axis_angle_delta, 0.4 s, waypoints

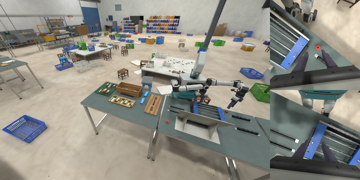R 372 -18 112, 0 -1 -100, 9 100 -1, 60. L 424 354 113, 0 0 -100, -44 90 0, 60. Base. Camera 1333 -739 1007, -80 -5 -59, -5 100 -1

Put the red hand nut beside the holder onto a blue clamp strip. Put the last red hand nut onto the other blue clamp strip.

right position: 0.0 0.0 0.0; rotation: 0.80 -0.60 -0.04 0.1
left position: 0.0 0.0 0.1; rotation: 0.70 0.67 -0.26 0.1
base: 0.0 0.0 4.3
